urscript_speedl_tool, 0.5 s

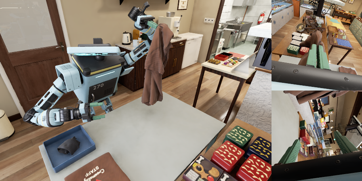R -202 570 715, 98 -3 19, -2 -100 -2, 87. L 125 133 969, 63 27 -72, -75 1 -66, 5. Base. Camera 1649, 0 51 86, 100 0 0

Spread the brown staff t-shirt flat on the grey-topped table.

speedl(in_tool([0.000, 0.000, 0.000, 0.00, 0.00, -0.02]), a=5) # right
rq_move(54) # right
speedl(in_tool([0.006, 0.000, -0.002, 0.00, 0.01, 0.00]), a=5) # left
rq_move(245) # left
set_base([0.000, 0.000, 0.000])
